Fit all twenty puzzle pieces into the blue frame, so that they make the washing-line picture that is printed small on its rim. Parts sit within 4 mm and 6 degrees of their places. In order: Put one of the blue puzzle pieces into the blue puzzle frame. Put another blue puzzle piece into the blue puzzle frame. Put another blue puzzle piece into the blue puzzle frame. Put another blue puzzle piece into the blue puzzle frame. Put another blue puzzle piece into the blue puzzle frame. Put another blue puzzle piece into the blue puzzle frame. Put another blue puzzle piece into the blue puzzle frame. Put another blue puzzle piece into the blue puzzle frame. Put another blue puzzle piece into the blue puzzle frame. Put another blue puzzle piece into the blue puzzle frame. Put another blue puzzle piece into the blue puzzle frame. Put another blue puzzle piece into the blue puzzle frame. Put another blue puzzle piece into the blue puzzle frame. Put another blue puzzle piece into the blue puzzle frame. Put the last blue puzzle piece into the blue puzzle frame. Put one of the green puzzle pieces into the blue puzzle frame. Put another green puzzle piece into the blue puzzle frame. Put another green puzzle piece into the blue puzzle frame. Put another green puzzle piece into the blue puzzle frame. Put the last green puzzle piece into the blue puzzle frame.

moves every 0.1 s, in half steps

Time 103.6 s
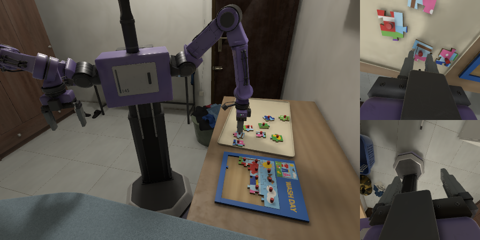C530 R388589404500600500401500485094e318531451 L567649474500600500479500402030e546513477

hold
hold
hold
L500512498
L500524496
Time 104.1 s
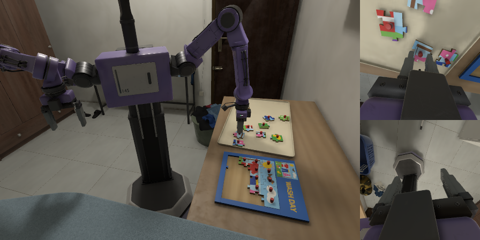C530 R388589404500600500401500485094e318531451 L567651474501600500479500402030e546514477

L500532496
L500528498
L500518500
hold
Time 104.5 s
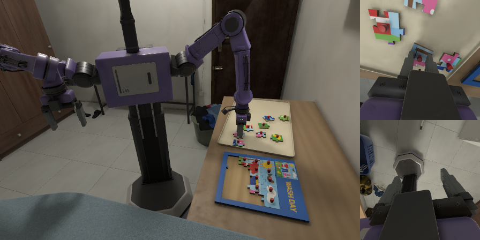C530 R388589404500600500401500485094e318531451 L567655474500600500479500402030e550518476

L500500500
L500498500500500500470
hold
hold
